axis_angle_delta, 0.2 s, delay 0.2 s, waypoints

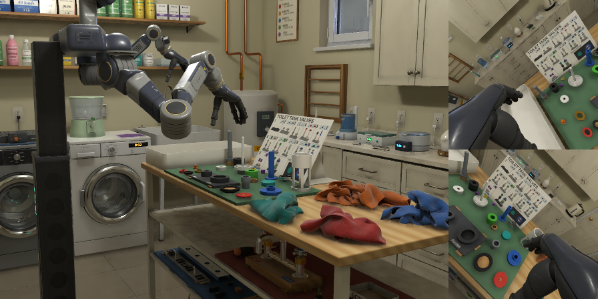R 464 -219 286, 0 0 -100, 97 26 0, 96, tips 15 -12 123, 21 106 124, 4 106 125, -13 107 122, -28 104 102. L 494 351 430, 0 0 -100, -100 0 0, 96, tips 15 12 123, 21 -106 124, 4 -106 125, -13 -107 122, -28 -104 102. Base. Camera -283 -1830 451, 41 90 -15, 91 -42 0

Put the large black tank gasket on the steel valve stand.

right rotation: 0.38 -0.92 -0.02 0.1; thumb: 0.0 0.0 0.0; index: 0.0 0.0 0.0; ring: 0.0 0.0 0.0
left rotation: 0.17 -0.97 0.17 0.1
base: 6.9 2.8 2.7
